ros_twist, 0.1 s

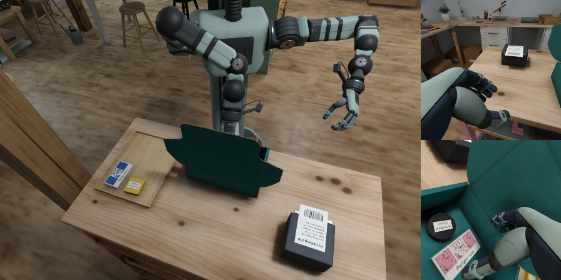R 554 -58 107, 1 -4 -100, 98 -22 2, 81, tips 13 -8 104, 18 87 105, 4 87 105, -10 87 102. L 485 278 144, 18 -69 -70, -97 -26 0, 34, tips 12 -16 105, 18 -62 105, 4 -63 105, -10 -63 102. Base. Camera 1031 -116 773, -63 -1 -78, 6 100 -5

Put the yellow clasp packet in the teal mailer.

right_twist: {linear: {x: -0.088, y: -0.194, z: 0.006}, angular: {x: -0.12, y: -0.02, z: 0.69}}
right_gripper: {position: 0.081}
right_thumb: {thumb_x: 0.000, thumb_y: 0.000, thumb_z: 0.000}
right_index: {index_x: 0.000, index_y: 0.000, index_z: 0.000}
right_middle: {middle_x: 0.000, middle_y: 0.000, middle_z: 0.000}
right_ring: {ring_x: 0.000, ring_y: 0.000, ring_z: 0.000}
left_twist: {linear: {x: 0.001, y: -0.004, z: 0.001}, angular: {x: 0.00, y: 0.00, z: 0.00}}
left_gripper: {position: 0.034}
left_thumb: {thumb_x: 0.000, thumb_y: 0.000, thumb_z: 0.000}
left_index: {index_x: 0.000, index_y: 0.000, index_z: 0.000}
left_middle: {middle_x: 0.000, middle_y: 0.000, middle_z: 0.000}
left_ring: {ring_x: 0.000, ring_y: 0.000, ring_z: 0.000}
cmd_vel: {linear: {x: 0.000, y: 0.000}, angular: {z: 0.00}}
